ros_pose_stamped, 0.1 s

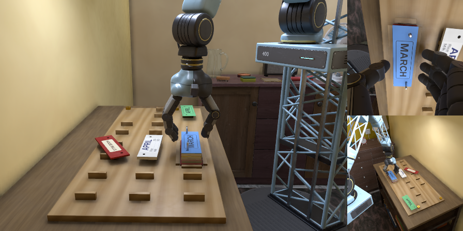R 639 177 87, 1 -1 -100, 90 -44 2, 65, tips 0 -45 176, 30 43 178, 0 43 178, -30 43 178. Base. Camera 1015 879 367, -40 -87 -28, -91 42 0
pose: {position: {x: 0.6395, y: 0.1773, z: 0.0870}, orientation: {x: 0.849, y: 0.529, z: 0.002, w: 0.008}}
gripper: {position: 0.0645}
thumb: {thumb_x: 0.0000, thumb_y: -0.0449, thumb_z: 0.1760}
index: {index_x: 0.0303, index_y: 0.0427, index_z: 0.1781}
middle: {middle_x: 0.0000, middle_y: 0.0429, middle_z: 0.1780}
ring: {ring_x: -0.0303, ring_y: 0.0428, ring_z: 0.1780}
base: {forward: 0.0000, left: 0.0000, turn_left: 0.000}

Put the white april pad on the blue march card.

pose: {position: {x: 0.6718, y: 0.1632, z: 0.1063}, orientation: {x: 0.851, y: 0.526, z: 0.001, w: 0.008}}
gripper: {position: 0.0663}
thumb: {thumb_x: 0.0000, thumb_y: -0.0454, thumb_z: 0.1760}
index: {index_x: 0.0303, index_y: 0.0432, index_z: 0.1782}
middle: {middle_x: 0.0000, middle_y: 0.0432, middle_z: 0.1780}
ring: {ring_x: -0.0303, ring_y: 0.0431, ring_z: 0.1780}
